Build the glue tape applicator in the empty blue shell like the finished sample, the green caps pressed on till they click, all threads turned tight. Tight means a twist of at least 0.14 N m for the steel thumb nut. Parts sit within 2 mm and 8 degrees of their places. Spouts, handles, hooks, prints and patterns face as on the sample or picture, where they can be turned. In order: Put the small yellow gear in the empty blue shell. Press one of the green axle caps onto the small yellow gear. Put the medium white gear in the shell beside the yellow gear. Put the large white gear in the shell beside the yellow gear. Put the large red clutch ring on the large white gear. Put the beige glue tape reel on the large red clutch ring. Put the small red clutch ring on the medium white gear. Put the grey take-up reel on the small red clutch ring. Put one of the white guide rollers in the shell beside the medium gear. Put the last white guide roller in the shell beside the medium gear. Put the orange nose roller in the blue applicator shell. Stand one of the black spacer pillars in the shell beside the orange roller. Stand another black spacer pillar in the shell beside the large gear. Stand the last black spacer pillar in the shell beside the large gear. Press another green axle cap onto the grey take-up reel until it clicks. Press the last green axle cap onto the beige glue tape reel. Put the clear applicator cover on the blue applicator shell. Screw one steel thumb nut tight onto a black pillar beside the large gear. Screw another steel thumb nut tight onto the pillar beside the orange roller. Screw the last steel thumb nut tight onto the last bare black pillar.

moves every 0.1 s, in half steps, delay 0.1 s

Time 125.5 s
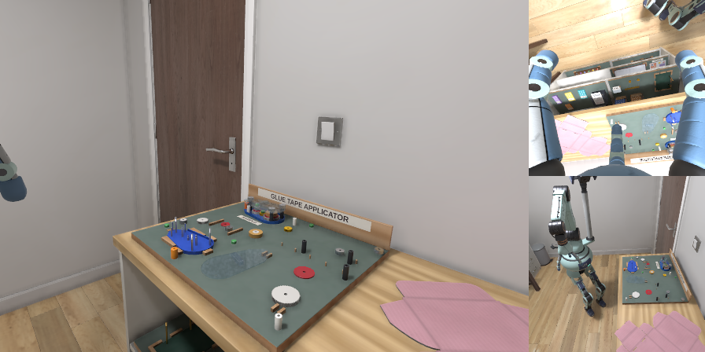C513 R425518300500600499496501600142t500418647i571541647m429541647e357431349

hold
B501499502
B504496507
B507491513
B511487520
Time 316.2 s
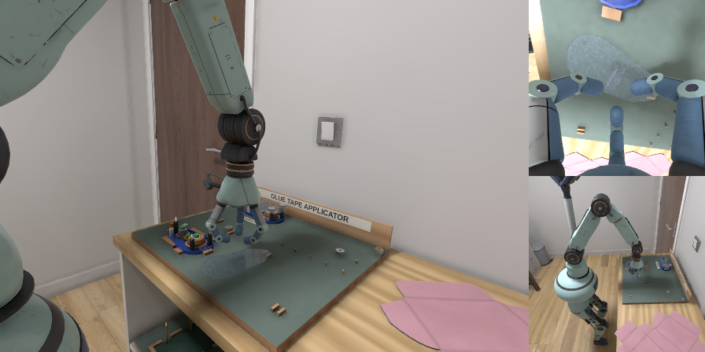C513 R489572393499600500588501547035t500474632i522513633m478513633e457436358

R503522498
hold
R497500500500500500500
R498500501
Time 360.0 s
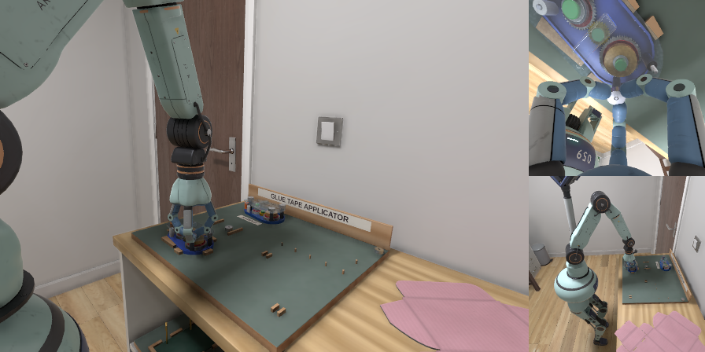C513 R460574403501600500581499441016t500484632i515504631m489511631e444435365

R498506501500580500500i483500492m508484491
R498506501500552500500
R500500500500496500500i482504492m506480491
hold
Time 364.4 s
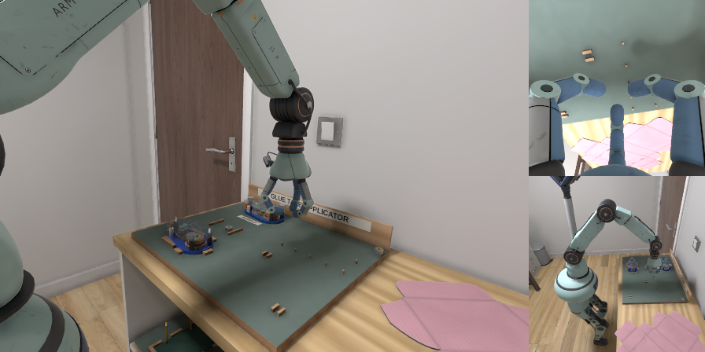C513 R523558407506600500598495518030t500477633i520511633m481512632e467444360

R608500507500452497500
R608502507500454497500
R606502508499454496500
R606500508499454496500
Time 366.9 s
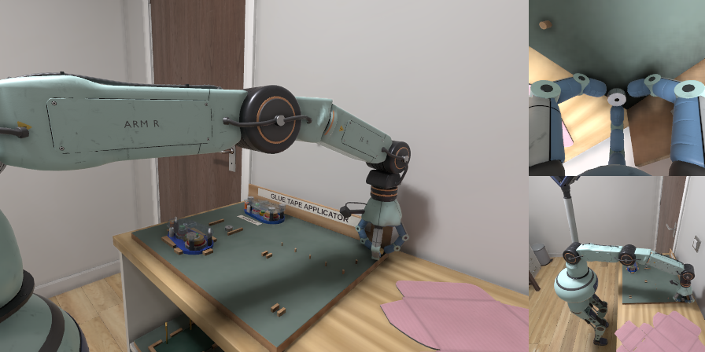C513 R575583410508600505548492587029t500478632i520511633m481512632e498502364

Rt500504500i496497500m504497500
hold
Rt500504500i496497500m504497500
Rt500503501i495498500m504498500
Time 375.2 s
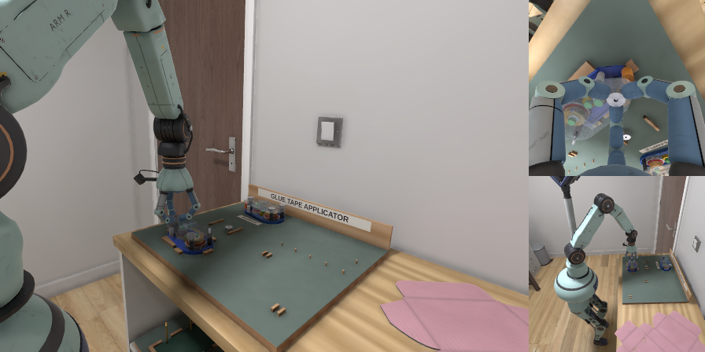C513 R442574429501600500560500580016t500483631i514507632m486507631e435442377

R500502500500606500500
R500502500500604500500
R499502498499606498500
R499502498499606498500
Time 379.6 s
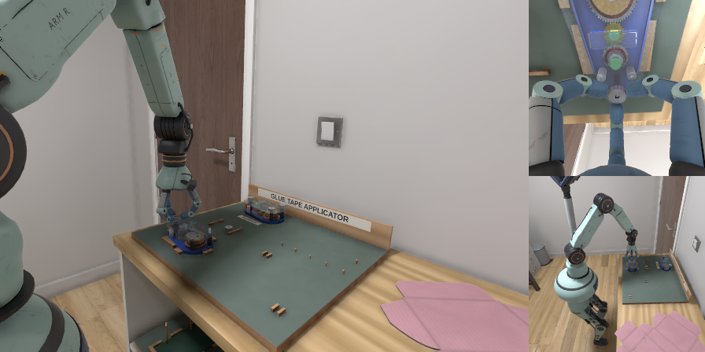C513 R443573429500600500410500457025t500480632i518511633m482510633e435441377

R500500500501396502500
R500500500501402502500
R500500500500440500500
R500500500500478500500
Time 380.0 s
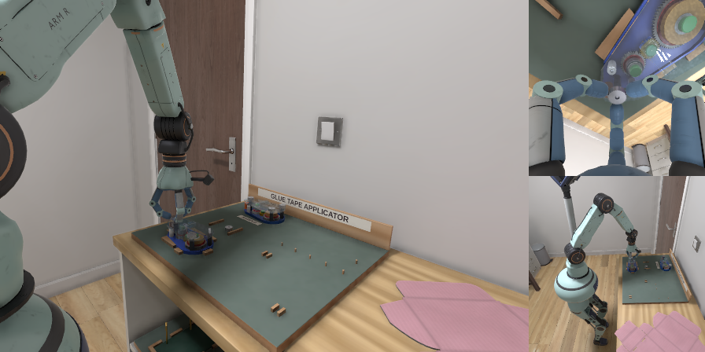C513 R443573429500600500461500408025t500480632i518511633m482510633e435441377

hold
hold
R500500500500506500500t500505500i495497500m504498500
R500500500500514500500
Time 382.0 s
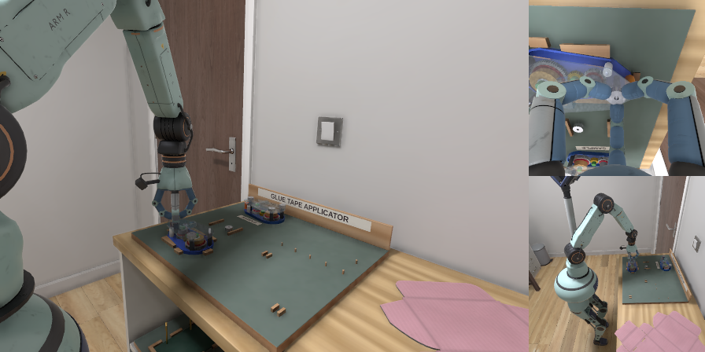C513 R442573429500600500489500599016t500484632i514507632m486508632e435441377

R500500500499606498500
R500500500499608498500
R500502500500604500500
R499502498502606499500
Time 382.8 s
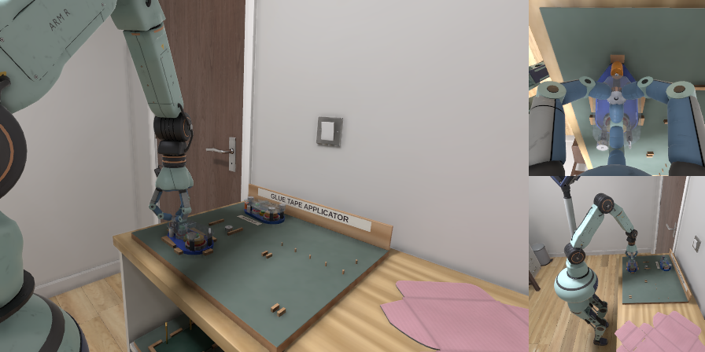C513 R443573429500600499600500509016t500484632i513507632m485508632e435441377

R500500500500606497500
R500500500499606498500i494498497m506495496
R500502500500604500500
R500502500500604500500
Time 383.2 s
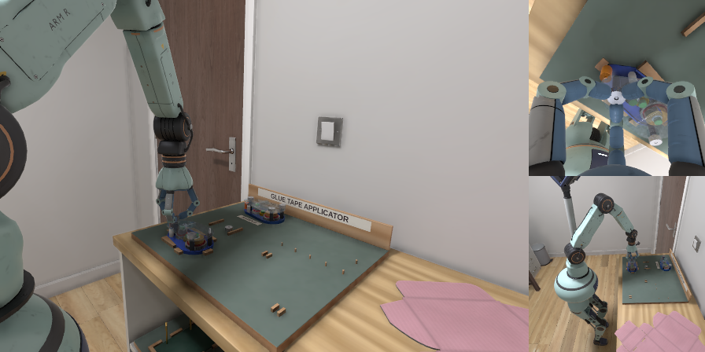C513 R443573429500600499576500435016t500484632i513508632m485508632e435441377

R500500500499606498500
R498500501499598498500
R498502501502562499500
hold
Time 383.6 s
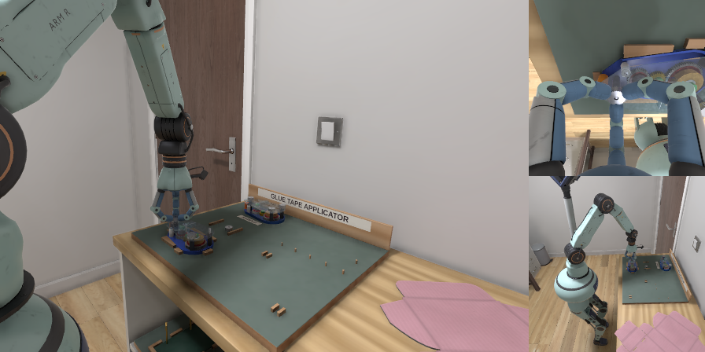C513 R443573429500600500514500401016t500484632i513508632m486508632e435441377

hold
hold
R500498500500494500500t500502499i497499499m503497498
R500496500500486500500t500499500i499500500m501500500
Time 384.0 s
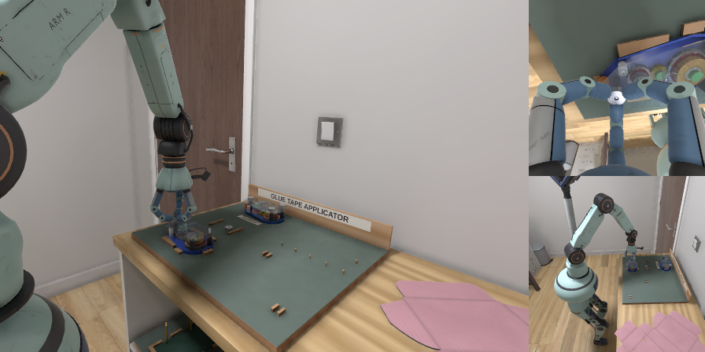C513 R443573429500600500510500401016t500484632i513508632m486508632e435441377

R500496500500468500500t500498500i502501500m498501500
R498498501500450500500t500497500i503501500m498502500
R498500501500424500500i502501499
R500500500500404500500
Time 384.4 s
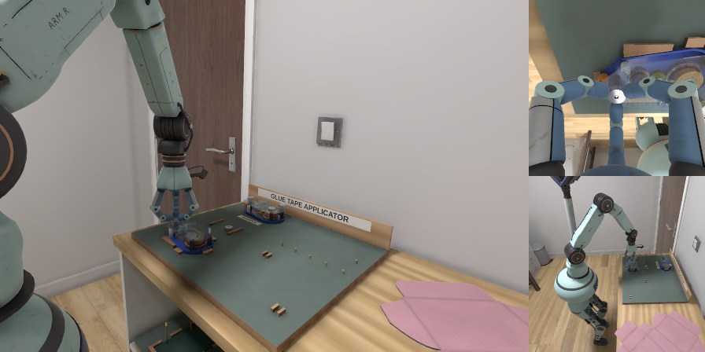C513 R442573429500600500532500405020t500482632i515509633m484509632e435441376

R500500500500396500500i501501500
R500500500498396501500i502501500m499500500
R500500500498394501500
R502500499501394502500
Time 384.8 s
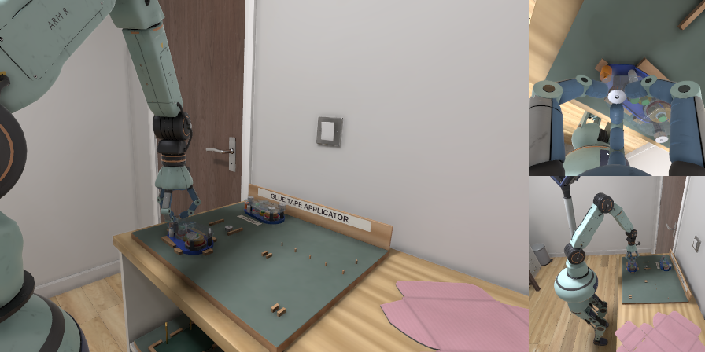C513 R442573429500600500588499452023t500480632i517510632m483510633e435441377

R502500499501396502500m500501500
R500500500501394502500
R498500501500394500500
R500500500500394500500
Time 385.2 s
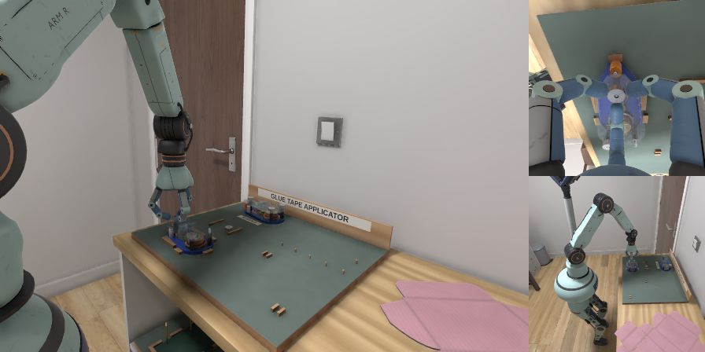C513 R443573429500600500595500530025t500480632i518510632m483510633e435441376

R500500500498394501500
R500500500498396501500
R500500500501396502500
R500500500501394502500
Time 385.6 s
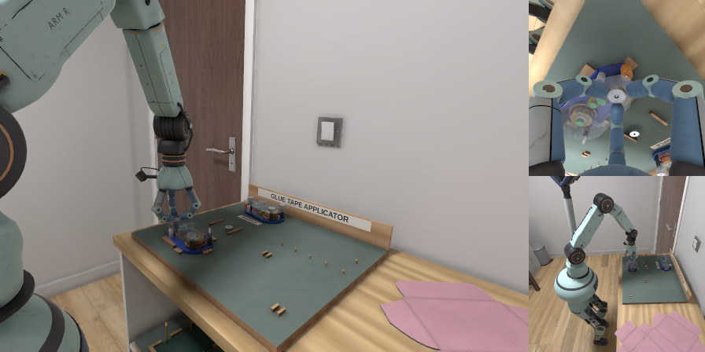C513 R442573429500600500546500589025t500480632i518510632m483510633e435441377

R500500500500394500500
R500502500500396500500
R500502500500392500500
R500500500498394501500
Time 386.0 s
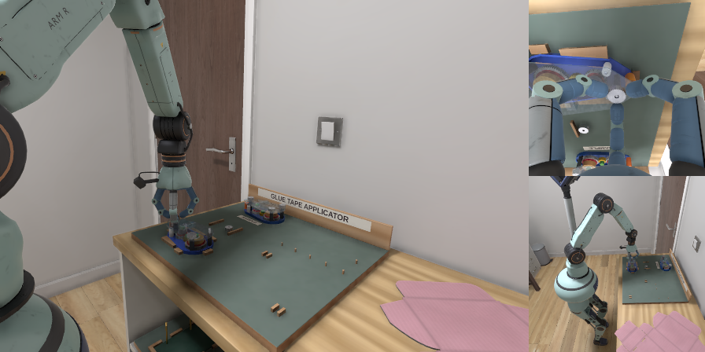C513 R442573429500600500468500595025t500480632i518510632m483510633e435441377

R500498500498394501500
R500500500501396502500
R500500500501394502500
R500500500500396500500
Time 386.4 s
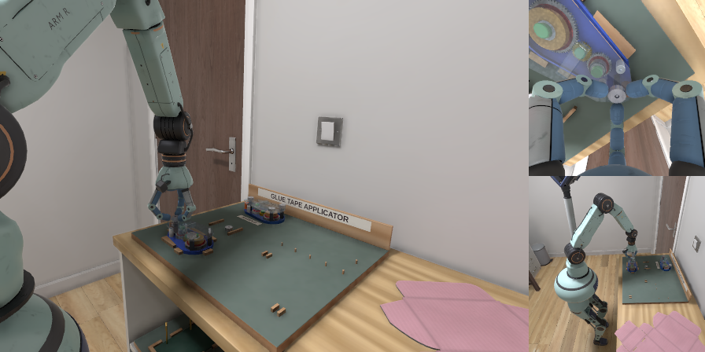C513 R442573429500600500410500543025t500480632i518510632m483511633e435441377

R500500500500394500500
R500500500501394502500
R500500500501394502500
R500500500500394500500
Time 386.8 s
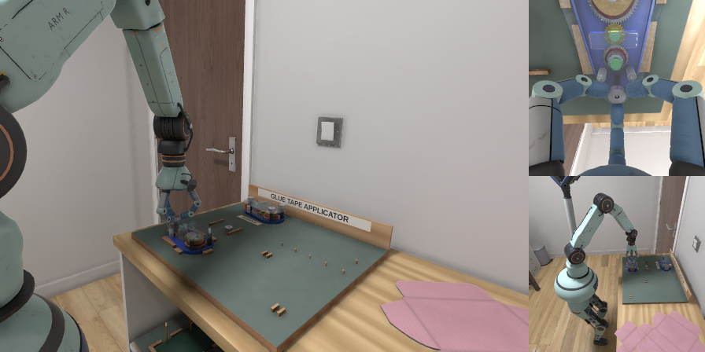C513 R442573429500600500406500466025t500480632i518510632m483510633e435441377

R500500500500396500500
R500500500500402500500
R500500500500438500500
hold
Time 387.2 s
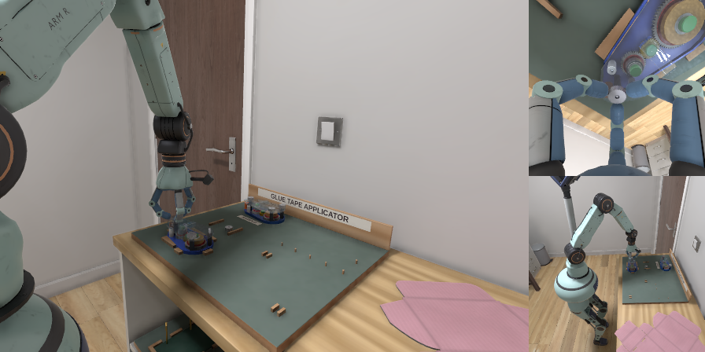C513 R442573429500600500456500410025t500480632i518510632m483510633e435441377

hold
R500500500500500500500
hold
Rt500505500i496498500m504497500
R500500500500506500500
R500500500500514500500i496498500m504497500
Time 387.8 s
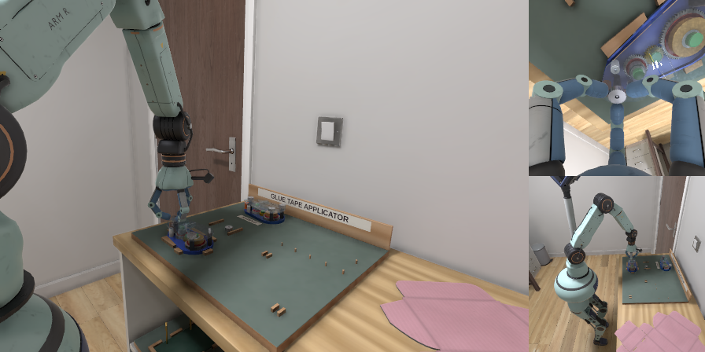C513 R442573429501600500465500406021t500482632i516510632m484509633e435441377

R500500500500532500500t500499500i496498500m500499500
R502502499500550500500t500500499i498499499m503498498
R502502499500574500500t500503498i496497497m505497496
R500504500500596500500i496498497
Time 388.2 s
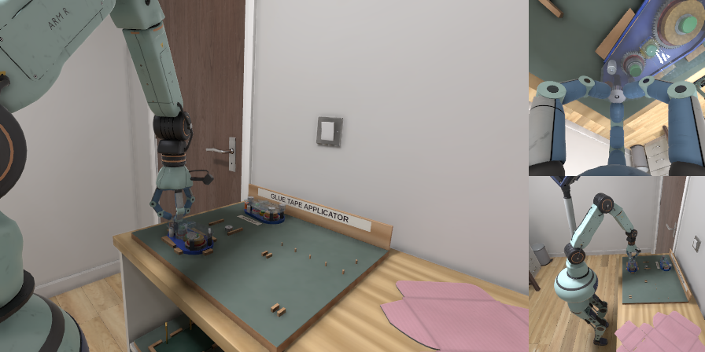C513 R443573429500600500440500420018t500483632i514508633m485509633e435441377

R498504501500604500500
R500502500499606498500t500504498i495499497m505496497
R500502500499604498500i494498497m505495497
R500502500502606499500t500504498
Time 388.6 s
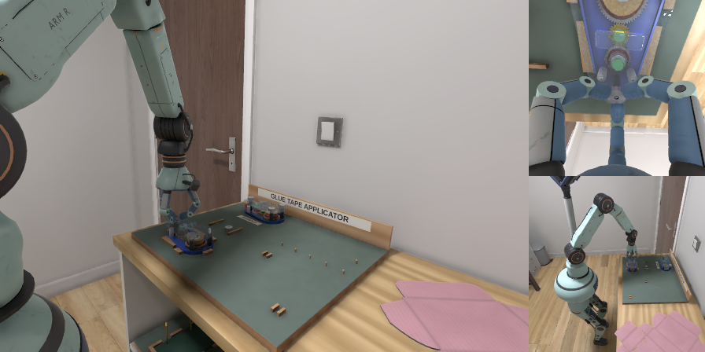C513 R443573429500600500403500476017t500484632i514507632m486509632e435441377

R500502500502606499500i494498497m506495496
R500502500500604500500
R500502500499604498500
R500502500499606498500
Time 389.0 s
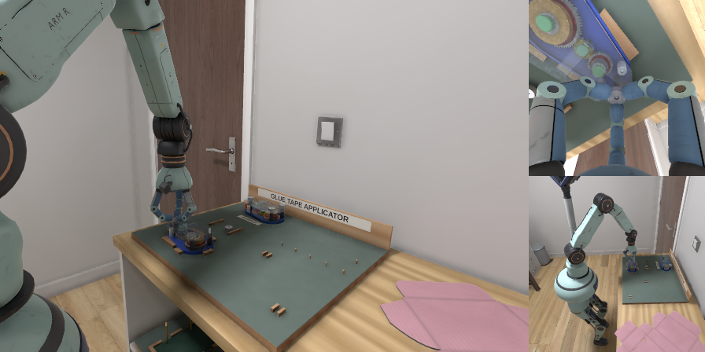C513 R442573429500600501415500552016t500484632i514507632m486508632e435441377

R500502500500606500500
R500502500500604500500
R500502500500604500500
R500502500500608500500
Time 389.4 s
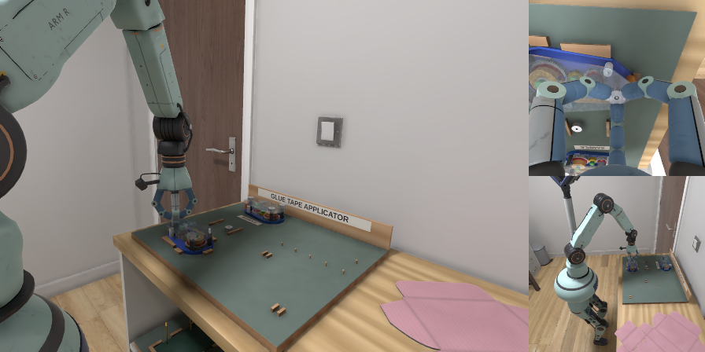C513 R442573429501600500487500599016t500484631i514507632m486508632e435441377

R500502500500606500500
R500502500499604498500
R500502500499606498500
R500502500502604499500m505494497
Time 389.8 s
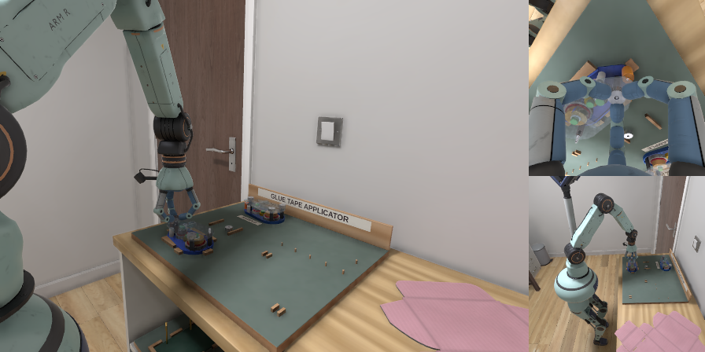C513 R442573429501600499562500578016t500484631i514507632m486508632e435442377

R500502500502604499500
R500502500499604498500
R500502500499604498500
R499502498500606500500
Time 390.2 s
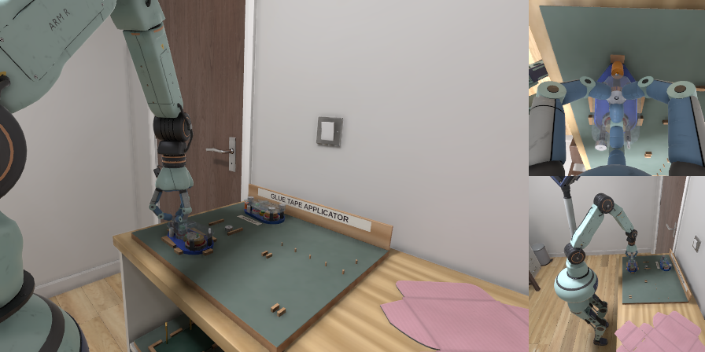C513 R443573429501600499599499511016t500484631i514508631m486508632e435442377

R499502498502606499500
R500502500499604498500
R500502500499604498500
R500502500502606499500
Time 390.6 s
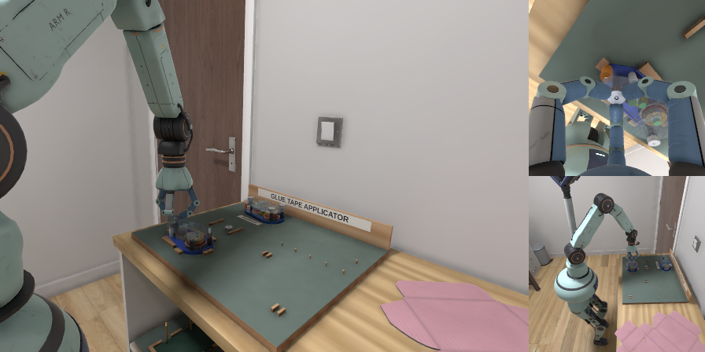C513 R443573429500600499583499445016t500484632i514508631m486508632e435442377

R500502500502606499500
R500502500500598500500
R500502500500562500500
R500502500499524498500
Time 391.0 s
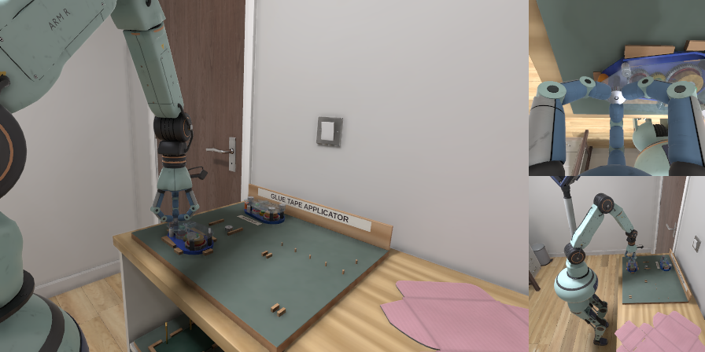C513 R443573429500600500516500401016t500484632i514508631m486508632e435441377

hold
hold
R500500500500492500500i496499498m504496497
R500498500500484500500t500501499i499500499m502498499
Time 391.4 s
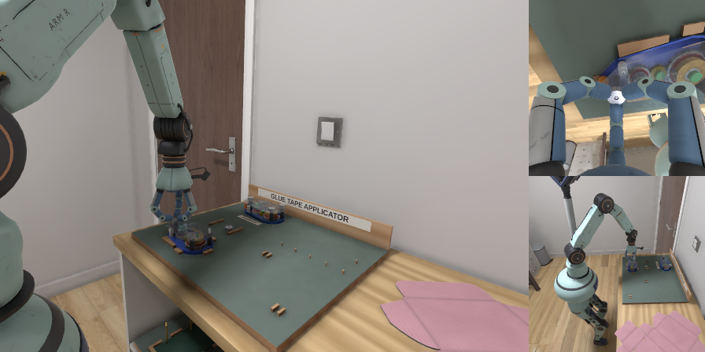C513 R443573429500600500511500401016t500484632i514508631m486508632e435441377

R500498500500468500500t500499500i501500500m499501500
R498498501501450502500t500497500i503501500m498502500
R500498500501424502500
R500500500500404500500t500498500
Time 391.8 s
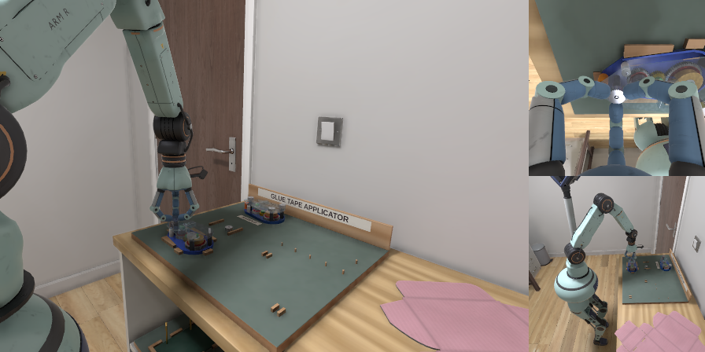C513 R442573429500600500533500406019t500482632i515509632m484508633e435441377

R500500500498398501500m499501500
R500500500498394501500i501501500m499501500
R500500500501394502500t500499501i501501501
R500500500501394502500
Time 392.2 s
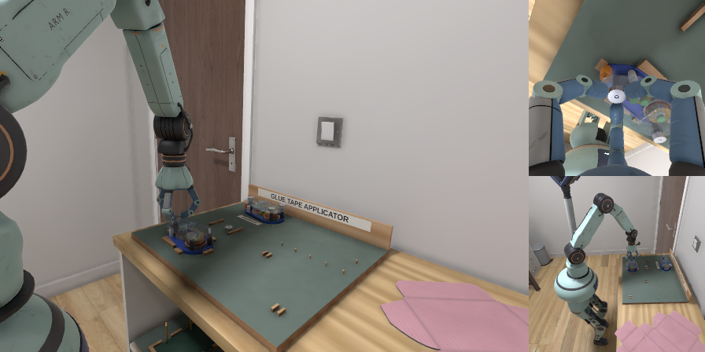C513 R443573429501600499593499463023t500480632i517509632m483510632e435441377

R500500500500394500500
R500502500500394500500
R500502500498396501500
R500500500498394501500
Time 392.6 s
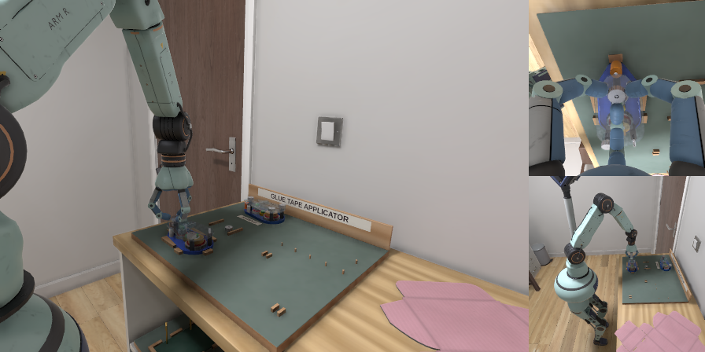C513 R442573429501600500591499541024t500480633i517510633m482510633e435441377

R500498500501394502500
R500500500501396502500
R500500500500394500500
R500500500498392501500
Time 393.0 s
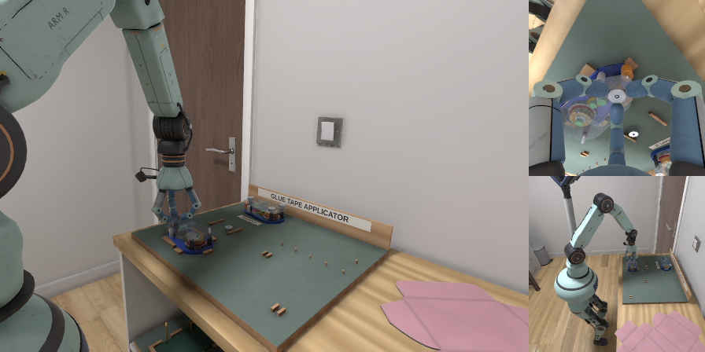C513 R443573429501600500535500593024t500480633i517510633m482510633e435441377

R500500500498394501500
R500500500500394500500
R500500500501392502500
R500500500501396502500
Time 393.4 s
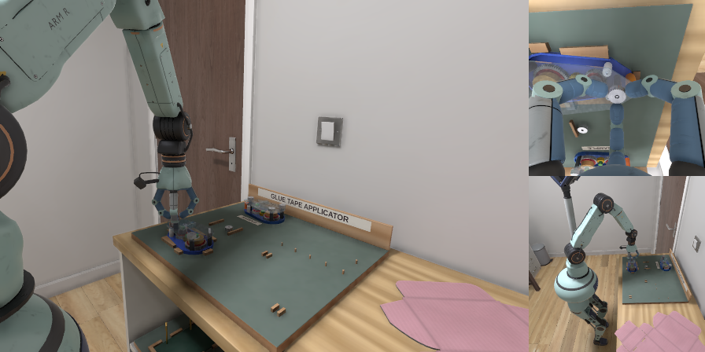C513 R442573429501600500456500590024t500480633i517510633m482510633e435441377

R500500500500396500500
R500500500500396500500
R500500500498394501500
R500500500498396501500
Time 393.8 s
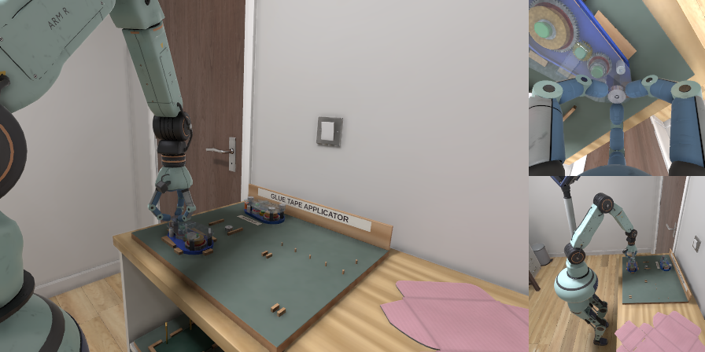C513 R442573429500600500409500542024t500480633i517510633m482510633e435441376

R500500500500396500500
R500500500501396502500
R500500500501396502500
R500500500500394500500
